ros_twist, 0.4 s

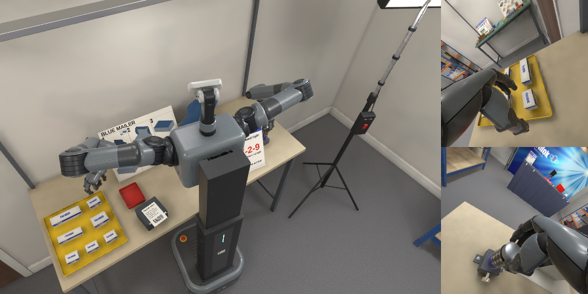R 274 -500 1011, 1 0 -100, -100 1 -1, 37, tips 17 19 124, 26 72 125, 6 72 124, -13 41 66. L 279 490 996, 0 0 -100, 48 -88 0, 71, tips 17 -3 124, 27 -90 125, 6 -90 125, -13 -40 67. Base. Camera -695 363 2290, 56 -32 -76, -44 -89 5

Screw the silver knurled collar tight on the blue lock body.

right_twist: {linear: {x: 0.000, y: 0.000, z: 0.000}, angular: {x: 0.00, y: 0.00, z: 0.00}}
right_gripper: {position: 0.032}
right_thumb: {thumb_x: 0.000, thumb_y: -0.010, thumb_z: 0.000}
right_index: {index_x: 0.001, index_y: -0.007, index_z: 0.000}
right_middle: {middle_x: 0.000, middle_y: -0.018, middle_z: 0.000}
right_ring: {ring_x: 0.000, ring_y: 0.000, ring_z: 0.000}
left_twist: {linear: {x: 0.000, y: 0.000, z: 0.000}, angular: {x: 0.00, y: 0.00, z: 0.00}}
left_gripper: {position: 0.071}
left_thumb: {thumb_x: 0.000, thumb_y: 0.000, thumb_z: 0.000}
left_index: {index_x: 0.000, index_y: 0.000, index_z: 0.000}
left_middle: {middle_x: 0.000, middle_y: 0.000, middle_z: 0.000}
left_ring: {ring_x: 0.000, ring_y: 0.000, ring_z: 0.000}
cmd_vel: {linear: {x: 0.000, y: 0.000}, angular: {z: 0.000}}
